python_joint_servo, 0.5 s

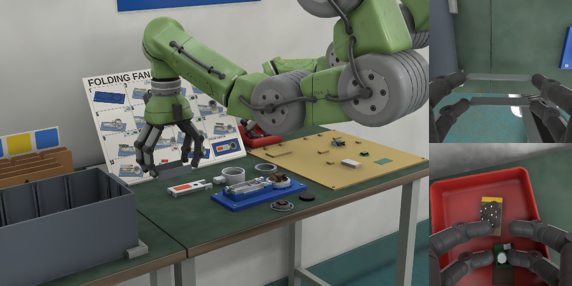R joints 14 44 5 33 157 61 -94, 742 -388 800, 45 -21 -87, -41 -91 1, 16, tips 18 -16 131, 18 16 131, -18 15 130, -18 -16 130. L joints 2 -26 88 49 123 145 -161, 471 209 930, 0 0 -100, -21 -98 0, 75, tips 18 43 146, 18 -48 146, -18 -46 146, -18 46 146. Torso joints 718. Base. Camera -369 913 1327, 68 -67 -31, -71 -70 -3
right.servo_j([0.248, 0.767, 0.086, 0.573, 2.739, 1.068, -1.640])
right.gripper.move(0.016)
right.move_thumb(0.018, -0.016, 0.131)
right.move_index(0.018, 0.016, 0.131)
right.move_middle(-0.018, 0.015, 0.130)
right.move_ring(-0.018, -0.016, 0.130)
left.servo_j([0.031, -0.455, 1.535, 0.864, 2.138, 2.529, -2.818])
left.gripper.move(0.075)
left.move_thumb(0.018, 0.043, 0.146)
left.move_index(0.018, -0.048, 0.146)
left.move_middle(-0.018, -0.046, 0.146)
left.move_ring(-0.018, 0.046, 0.146)
torso.move(0.718)
base.move(0.000, 0.000, 0.000)

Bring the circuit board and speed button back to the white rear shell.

right.servo_j([0.250, 0.766, 0.085, 0.574, 2.745, 1.065, -1.643])
right.gripper.move(0.000)
right.move_thumb(0.018, -0.008, 0.131)
right.move_index(0.018, 0.007, 0.131)
right.move_middle(-0.018, 0.012, 0.130)
right.move_ring(-0.018, -0.014, 0.131)
left.gripper.move(0.061)
left.move_thumb(0.018, 0.039, 0.146)
left.move_index(0.018, -0.043, 0.146)
left.move_middle(-0.018, -0.042, 0.146)
left.move_ring(-0.018, 0.043, 0.146)
